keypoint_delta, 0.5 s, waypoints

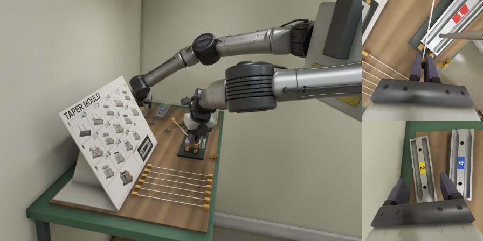R -157 468 1315, -3 70 71, 100 0 4, 72. L 80 446 920, -12 94 31, 93 0 37, 11. Base. Camera 542, 3 38 92, 100 -8 0

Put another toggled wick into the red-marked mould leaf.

R500500500500500501500501500 L463500524535499493540498522 B500500500
